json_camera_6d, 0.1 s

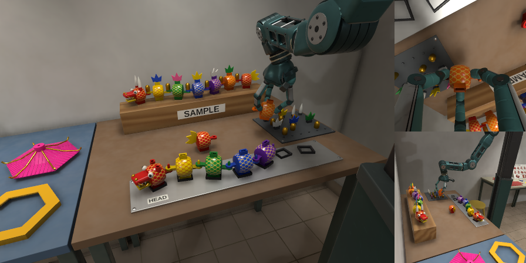R 240 -88 769, -11 76 64, -78 -46 41, 44, tips 0 -32 152, 27 15 152, -26 15 152. Base. Camera 1187, -5 -88 -47
{"arm": {"position": [0.240, -0.088, 0.769], "rotation": [-0.610, 0.460, -0.645, -0.785, -0.461, 0.414], "gripper": 0.044, "thumb": [0.000, -0.032, 0.152], "index": [0.027, 0.015, 0.152], "middle": [-0.026, 0.015, 0.152]}, "base": [0.000, 0.000, 0.000]}

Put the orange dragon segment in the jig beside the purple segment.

{"arm": {"position": [0.238, -0.070, 0.764], "rotation": [-0.838, 0.321, -0.441, -0.538, -0.624, 0.567], "gripper": 0.029, "thumb": [0.000, -0.022, 0.149], "index": [0.018, 0.004, 0.148], "middle": [-0.019, 0.009, 0.149]}, "base": [0.000, 0.000, -0.001]}
